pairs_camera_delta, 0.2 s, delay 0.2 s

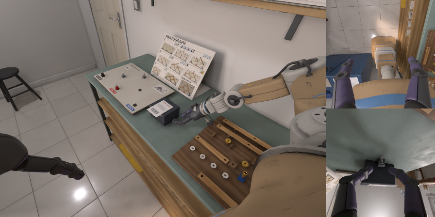R 92 51 806, -57 32 75, -51 58 -63, 37, tips 0 -27 146, 0 26 147. L -211 149 252, 0 75 67, 76 -43 48, 126, tips 0 75 146, 0 -74 147. Base. Head -40 42. Camera 630, 0 -74 -67

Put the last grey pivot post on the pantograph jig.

R: position x=-3 y=+2 z=+2 rotation rx=-0.1 ry=-0.2 rz=+0.2 grip=-2 thumb thumb_x=+0 thumb_y=+1 thumb_z=+0 index index_x=+0 index_y=-1 index_z=+0 | L: position x=+0 y=+0 z=+0 | base forward=+0 left=+0 turn_left=+0.0 | head pan=+0.1 tilt=+0.0
